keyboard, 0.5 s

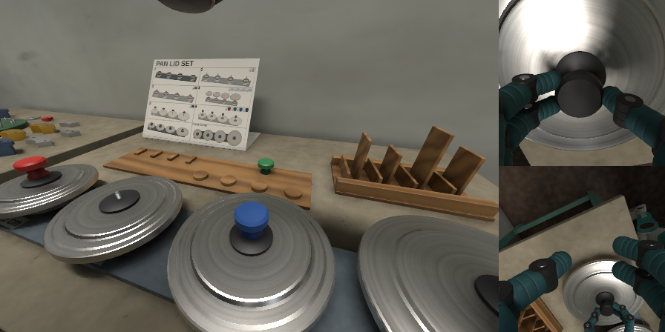R 470 -48 -46, 0 100 0, -64 0 -77, 33, tips 0 -17 145, 12 33 146, -12 33 146. L 238 140 78, 1 100 0, 57 -1 82, 31, tips 0 24 145, 12 -24 146, -12 -24 146. Base. Head 19 29. Camera 234, 0 48 87, 100 0 0

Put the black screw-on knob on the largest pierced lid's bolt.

L> f3 x15
